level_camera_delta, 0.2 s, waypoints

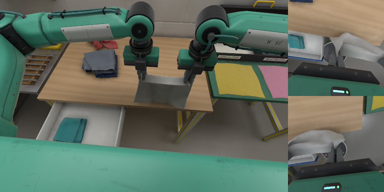R 166 399 330, 0 100 0, 100 0 -8, 6. L -8 398 348, 0 100 0, 100 0 -9, 4. Base. Head 5 57. Camera 1438, 0 84 54, 100 0 0

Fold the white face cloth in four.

R501517523500500500501 L502519523500500500496 B500500500
